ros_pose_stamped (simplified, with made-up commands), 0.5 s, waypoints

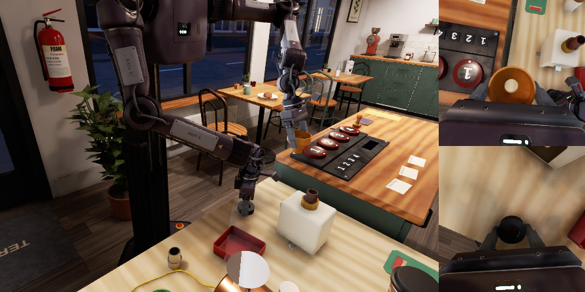R 426 -71 14, 0 0 -100, 32 -95 0, 57. L 525 130 219, 38 -8 -92, -19 -98 0, 84. Base. Camera 680 -749 595, -43 79 -44, 86 50 5
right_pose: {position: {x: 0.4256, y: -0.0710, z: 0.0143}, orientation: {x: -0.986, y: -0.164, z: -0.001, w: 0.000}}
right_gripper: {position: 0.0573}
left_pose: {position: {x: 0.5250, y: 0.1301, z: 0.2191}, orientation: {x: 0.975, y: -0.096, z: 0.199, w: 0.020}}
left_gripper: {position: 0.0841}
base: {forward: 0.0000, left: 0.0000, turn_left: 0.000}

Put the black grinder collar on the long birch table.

right_pose: {position: {x: 0.4262, y: -0.0701, z: 0.0135}, orientation: {x: -0.986, y: -0.165, z: -0.001, w: 0.001}}
right_gripper: {position: 0.0743}
left_pose: {position: {x: 0.5251, y: 0.1301, z: 0.2189}, orientation: {x: 0.975, y: -0.096, z: 0.199, w: 0.020}}
left_gripper: {position: 0.0781}
base: {forward: 0.0001, left: 0.0000, turn_left: 0.000}
